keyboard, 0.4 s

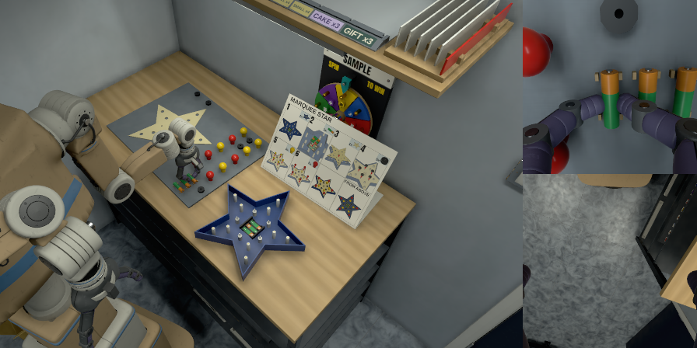R -267 741 279, 0 100 0, 41 0 91, 126, tips 0 -74 146, 0 74 147. L -242 1136 919, 0 100 0, -73 0 -69, 7, tips 0 13 144, 0 -11 144. Base. Camera 1158, 1 77 64, 100 -1 0

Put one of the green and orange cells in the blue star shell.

L> d29 r41 s29 x7
